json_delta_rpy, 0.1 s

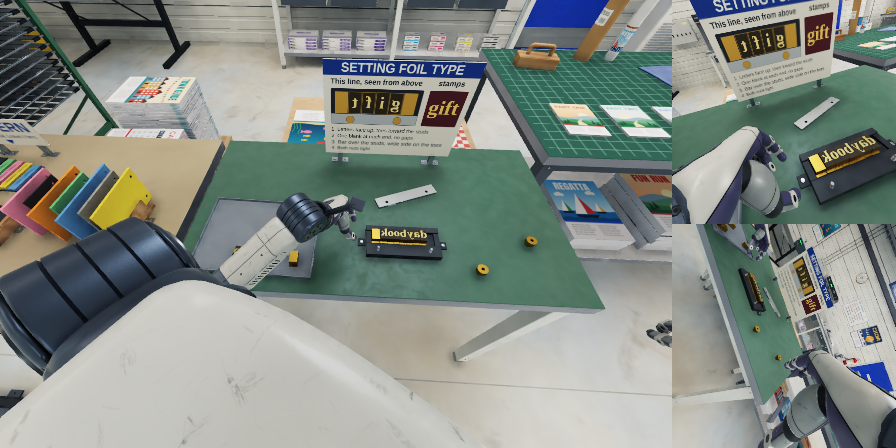R 469 -340 209, 41 -12 -91, 48 87 10, 96, tips 15 -12 123, 21 106 124, 4 106 125, -13 107 122, -28 104 102. L 456 252 89, 25 -37 -89, -83 -56 0, 26, tips 15 -18 124, 15 -75 125, 6 -44 74, -10 -40 66, -21 -39 59. Base. Head 37 54. Camera 109 44 649, 47 36 -81, 60 -80 0

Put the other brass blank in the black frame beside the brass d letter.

{"left": {"position": {"x": -20.3, "y": 15.1, "z": -0.3}}}
